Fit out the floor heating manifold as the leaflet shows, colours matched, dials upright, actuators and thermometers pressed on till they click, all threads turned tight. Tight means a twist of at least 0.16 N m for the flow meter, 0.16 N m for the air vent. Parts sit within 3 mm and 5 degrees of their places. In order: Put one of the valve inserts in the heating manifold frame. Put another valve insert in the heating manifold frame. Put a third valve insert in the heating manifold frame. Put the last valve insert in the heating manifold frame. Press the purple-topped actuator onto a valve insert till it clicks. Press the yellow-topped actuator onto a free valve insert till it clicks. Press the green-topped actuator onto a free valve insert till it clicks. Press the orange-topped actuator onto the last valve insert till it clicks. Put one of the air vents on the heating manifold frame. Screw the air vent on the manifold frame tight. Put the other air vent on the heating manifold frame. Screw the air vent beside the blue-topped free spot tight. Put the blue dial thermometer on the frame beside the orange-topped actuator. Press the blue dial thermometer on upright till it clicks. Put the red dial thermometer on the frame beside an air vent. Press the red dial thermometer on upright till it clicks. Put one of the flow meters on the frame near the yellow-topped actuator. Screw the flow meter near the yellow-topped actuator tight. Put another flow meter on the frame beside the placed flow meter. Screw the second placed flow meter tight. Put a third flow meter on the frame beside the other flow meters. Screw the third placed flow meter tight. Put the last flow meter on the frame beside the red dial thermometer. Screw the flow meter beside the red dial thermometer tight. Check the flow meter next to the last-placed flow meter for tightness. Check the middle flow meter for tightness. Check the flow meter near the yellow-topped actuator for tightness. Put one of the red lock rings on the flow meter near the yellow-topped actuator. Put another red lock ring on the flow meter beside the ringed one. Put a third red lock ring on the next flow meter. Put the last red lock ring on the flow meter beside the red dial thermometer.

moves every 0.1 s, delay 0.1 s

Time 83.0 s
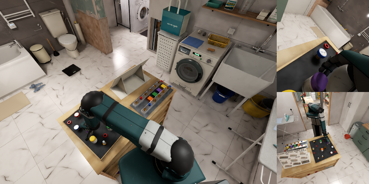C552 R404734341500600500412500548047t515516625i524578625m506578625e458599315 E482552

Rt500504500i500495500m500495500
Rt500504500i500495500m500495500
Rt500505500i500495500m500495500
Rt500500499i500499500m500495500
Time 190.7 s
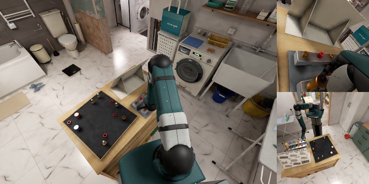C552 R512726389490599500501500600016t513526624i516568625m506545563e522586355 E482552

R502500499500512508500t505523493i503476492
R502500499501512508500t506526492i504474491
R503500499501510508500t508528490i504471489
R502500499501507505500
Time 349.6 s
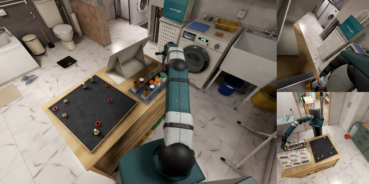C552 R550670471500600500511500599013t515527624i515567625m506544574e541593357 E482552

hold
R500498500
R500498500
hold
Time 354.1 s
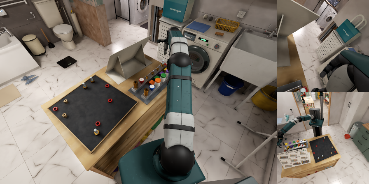C552 R550640471500600500511500599018t515524624i515570625m506543574e541582353 E482552

R489446492500499500500
R475457483500497500500
R462468476500495500500
R455479471499493500500
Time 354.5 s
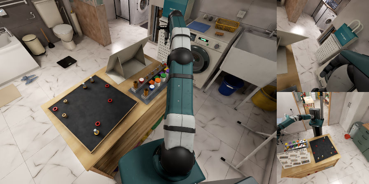C552 R544619466500600501509499600018t515524624i515570625m506543574e537569346 E482552

R451490471499492500500
R449497472499492500500
R447500472500492500500
R446502473500492500500
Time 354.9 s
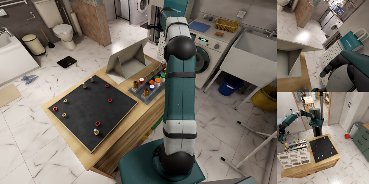C552 R524616454500600500498500600018t515524624i515570625m506543574e530554335 E482552

R445502475499491500500
R444502477499491500500
R443502479499491500500
R442502479500490500500
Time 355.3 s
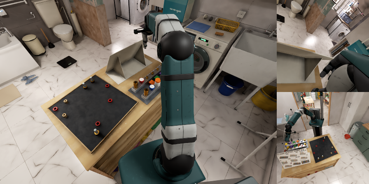C552 R500616442500600500483500599018t515524624i515570625m506543574e523549328 E482552

R442502481500490500500
R442502482500490500500
R441503484499490500500
R440503485499490500500
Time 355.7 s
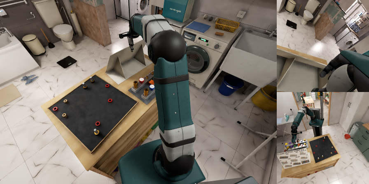C552 R480617436500600501471500596018t515524624i515570625m506543574e516548326 E482552

R439502487500491501500
R440502488500491501500
R440502490500491500500
R440502492500491500500
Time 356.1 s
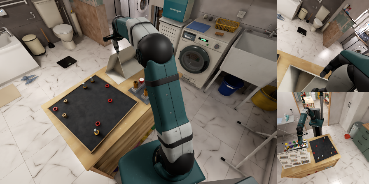C552 R456618430500600500458500591018t515524624i515570625m506543574e507552327 E482552

R439503493500491500500
R440503494500491500500
R440504496501492501500
R440507498501493501500
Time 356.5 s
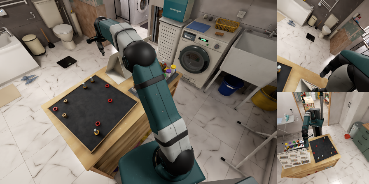C552 R429619428500600500445500584018t515524624i515570625m506543574e496562331 E482552

R442514499500493501500
R445522501500493500500
R455533501500495500500
R469545501500497501500
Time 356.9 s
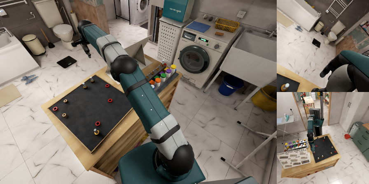C552 R409626427501600500438501579018t515524624i515570625m506543574e482585338 E482552

R483553501501499501500
R493557500501499501500
R498558500
R500558500
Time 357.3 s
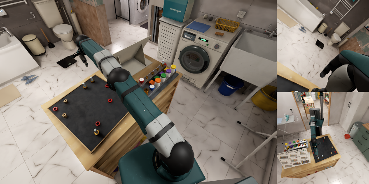C552 R403651427500600500437500577018t515524624i515570625m506543574e480592339 E482552

R500552500
R500542500
R500527500
R501512500
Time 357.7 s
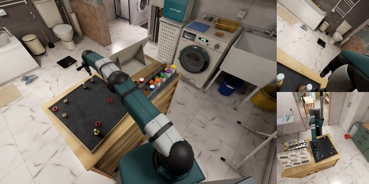C552 R403669427500600500437500578018t515524624i515570625m506543574e479599340 E482552

hold
hold
R500500501
hold
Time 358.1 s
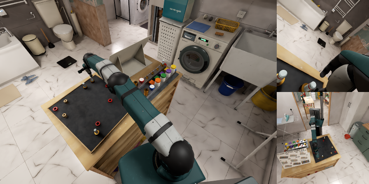C552 R403669427500600500437500578018t515524624i515570625m506543574e479599340 E482552

R500500500
R500505500
R500514500
R500522500
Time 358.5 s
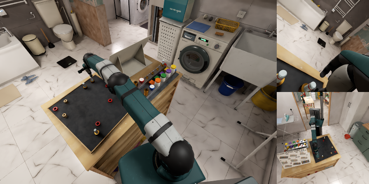C552 R403672428500600500437500578018t515524624i515570625m506543574e479601341 E482552

R500522500
R500517500
hold
hold
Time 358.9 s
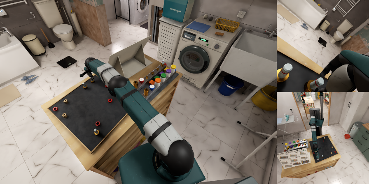C552 R403679427500600500437500578018t515524624i515570625m506543574e478605341 E482552

hold
R501500500
hold
hold
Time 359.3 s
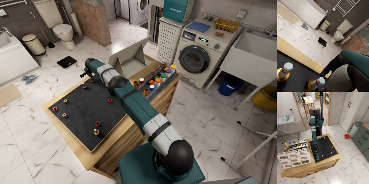C552 R403679428500600500437500578018t515524624i515570625m506543574e478605341 E482552

Rt500504500i500496500
hold
Ri500496500
Rt500503500i500496500
Rt500503500i500496500
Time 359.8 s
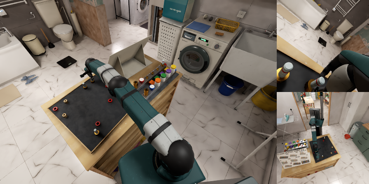C552 R403679428500600500437500578012t515528624i515566625m506543574e478605341 E482552

Ri500496500
Rt500503500i500495500
Rt500503500
Ri501495500
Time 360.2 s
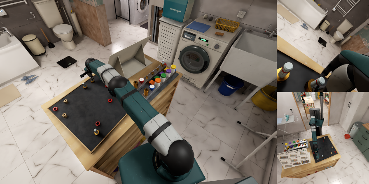C552 R403679428500600500437500578006t515531624i515561625m506543574e478605341 E482552

Rt500498500
Rt500504499i501495498
R500500500t501510497i502490496m500500497
Rt502516495i502487495
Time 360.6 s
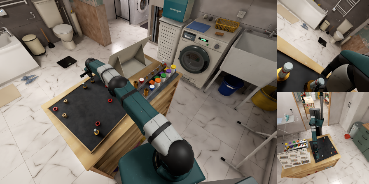C552 R403679427500600500437500578005t515531624i516558625m506544574e478605341 E482552

Rm500500497
R500492500m500500497
R501479499m500500497
R507465496m500500497
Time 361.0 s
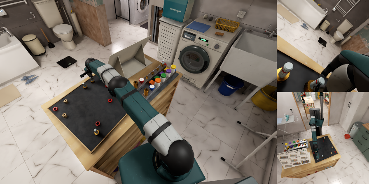C552 R403677427500600500437500578003t515533623i516558625m506544570e479602341 E482552

R517458489500501500500m500500497
R528459482
R537468475499502500500m500500497
R544478473499503499500
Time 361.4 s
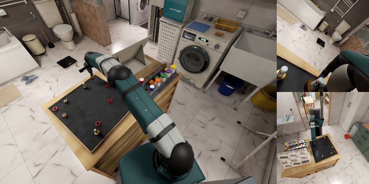C552 R411661423500600501438499578003t515533623i516558625m506544567e485576335 E482552

R548486473499504499500m500500497
R550490475499504499500
R551493477499505499500
R553494480499506499500t502513496m500501499
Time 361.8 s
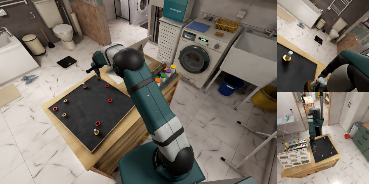C552 R430656412500600500442499582003t515533623i516558625m506544564e496557327 E482552

R554495482499506499500
R556495486499507499500
R557495490500508500500
R557495495500509500500
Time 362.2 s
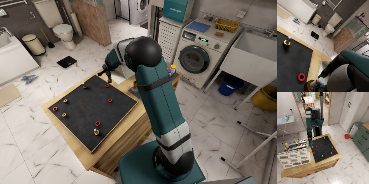C552 R452653405500600500450500587004t515533623i516558625m506545563e507547320 E482552

R557495498499509499500
R558495503499510499500
R558495508499511499500
R558495513499512500500
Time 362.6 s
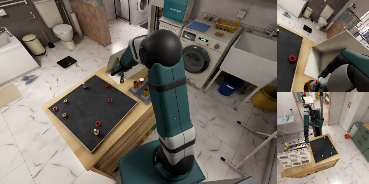C552 R475651405500600500462500593004t515533623i516558625m506545563e516542317 E482552

R557495518500512500500
R555495522500511499500
R553495527500510499500
R551495531500510499500
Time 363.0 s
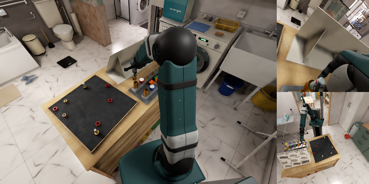C552 R496649413500600500478500598004t515533623i516558625m506545563e523542319 E482552

R549495533500510500500
R547494535500509500500
R545494538500508500500
R542496540500508500500
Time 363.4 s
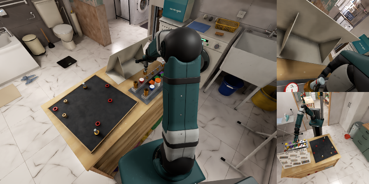C552 R515647426500600499492501600004t515533623i516558625m506545563e528547326 E482552

R540497542501507500500
R538501543501506500500
R536506544501505500500
R531517541501505500500
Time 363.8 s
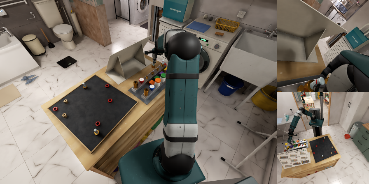C552 R530647444500600499501501600004t515533623i516558625m506545563e533557338 E482552

R525529535501503500500
R517535524501502500500
R508534512
R502524504
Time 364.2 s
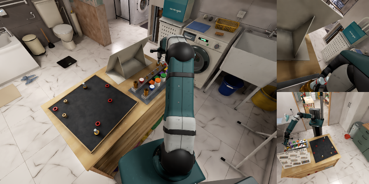C552 R539658457500600499506501600004t515533623i516558625m506545563e536570348 E482552

R500512500
hold
R500500499500500500500
hold
